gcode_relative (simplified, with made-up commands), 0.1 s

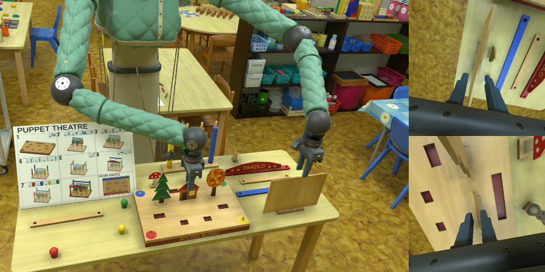R 788 28 107, 0 0 -100, -100 4 0, 15. L 915 425 209, 0 -1 -100, -100 3 0, 32. Camera 1790 -391 1006, -77 35 -53, 35 93 11

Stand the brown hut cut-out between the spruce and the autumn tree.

T1 G91 G1 X0.1 Y-0.3 Z-0.4 A0.0 B0.0 C0.0 S25.6
